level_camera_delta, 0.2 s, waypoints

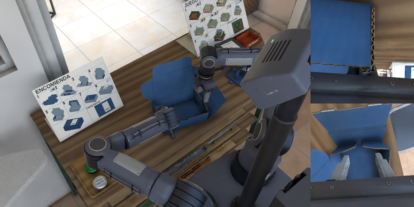R 179 1040 946, -2 100 0, 33 1 -94, 54. L -30 1120 899, -25 71 66, -94 0 -35, 9. Base. Camera 1150, -3 76 65, 100 3 0

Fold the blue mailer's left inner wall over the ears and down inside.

R513480508501521513480 L500501500501500500499 B500500500
